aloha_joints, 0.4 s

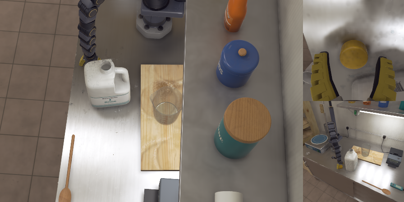R joints 44 17 2 30 -12 4 -28, 248 -251 35, 0 0 -100, 12 99 0, 64. Camera 1089 -8 1746, -38 1 -93, -6 100 4
[0.775, 0.296, 0.032, 0.516, -0.213, 0.065, -0.497, 0.72]

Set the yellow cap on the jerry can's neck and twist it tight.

[0.772, 0.311, 0.028, 0.512, -0.210, 0.055, -0.492, 0.71]
